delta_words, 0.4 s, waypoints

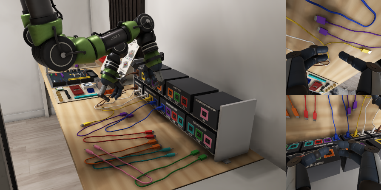R 46 334 990, 9 95 30, -46 -23 86, 19, tips 0 -18 129, 12 18 131, -12 18 131. L -143 441 1089, 0 100 8, -61 6 -79, 24, tips 0 21 130, 12 -20 131, -12 -20 131. Base. Camera 1305, 0 36 93, 100 0 0

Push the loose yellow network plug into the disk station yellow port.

R right 0 close 1t500500500i500500500m500501500 L left 39 up 1 near 31 tipnear 2 ccw 36 tipleft 2 close 1t500500500i500500500m500500500 B500500500
